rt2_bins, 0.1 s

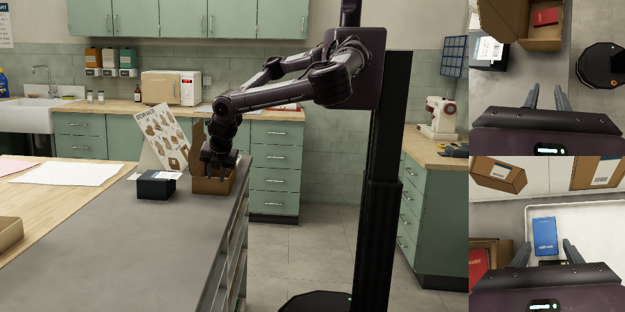R 569 -150 44, 41 2 -91, 3 -100 0, 64. L 473 295 119, 18 -47 -87, -98 0 -20, 30. Base. Camera 254 1525 517, 13 -96 -26, -99 -13 2

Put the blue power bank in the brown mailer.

0 128 128 123 128 128 128 107 128 128 128 128 128 128 185 128 128 128
